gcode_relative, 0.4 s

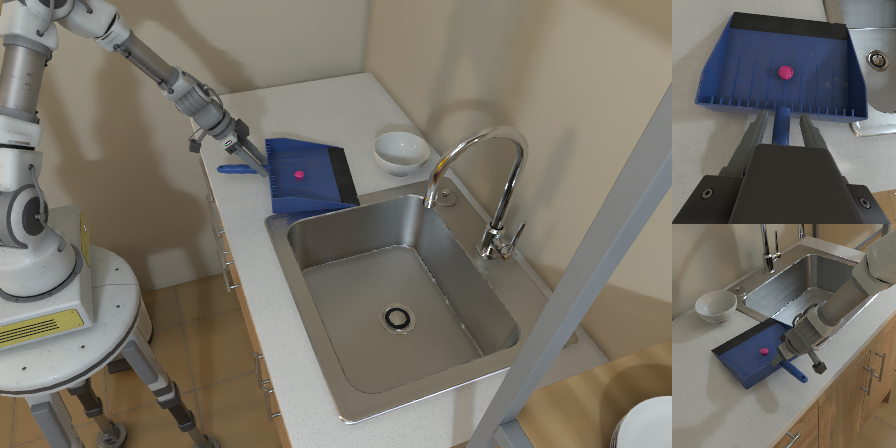R 503 242 967, 56 -11 -82, -19 -98 0, 44. Camera 295 -740 1768, 27 65 -71, 93 -35 4

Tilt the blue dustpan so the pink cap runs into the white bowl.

G91 G1 X2.8 Y-0.3 Z-18.2 A0.2 B-0.2 C-0.3 S5.5
